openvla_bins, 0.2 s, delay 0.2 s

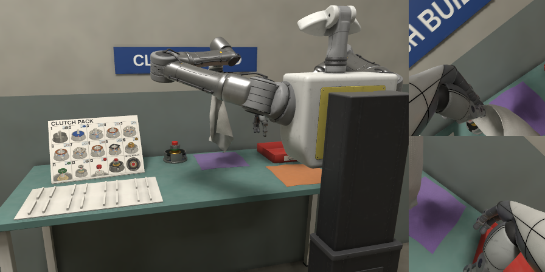R 286 -20 1611, 1 97 25, -24 -24 94, 69, tips 12 8 134, 26 94 135, 7 93 136, -11 44 71. L 62 -219 1546, 1 97 25, 24 24 -94, 0, tips 18 -45 135, 20 -57 136, 7 -49 68, -11 -46 60. Base. Camera 564, 0 -97 -25

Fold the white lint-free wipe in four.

128 128 128 128 128 128 169 128 128 128 128 128 128 128 128 128 128 128 128 128 128 128 128 128 128 0 128 128 128 128 128 128 128 128 128 128 128 128 128 128 128
